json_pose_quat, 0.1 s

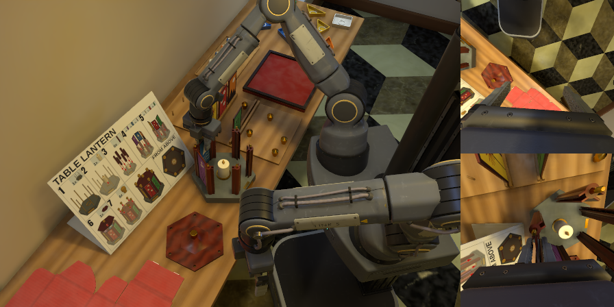R 473 -274 944, 0 0 -100, -75 66 0, 18. L 435 222 1124, 0 0 -100, 0 100 0, 110. Base. Camera 556 573 1987, -12 -60 -79, -98 20 0
{"right": {"position": [0.473, -0.274, 0.944], "rotation": [0.000, 0.409, -0.912, 0.000], "gripper": 0.018}, "left": {"position": [0.435, 0.222, 1.124], "rotation": [0.001, 0.000, -1.000, 0.000], "gripper": 0.110}, "base": [0.000, 0.000, 0.000]}

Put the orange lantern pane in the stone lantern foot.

{"right": {"position": [0.474, -0.274, 0.958]}, "base": [0.000, 0.000, 0.001]}
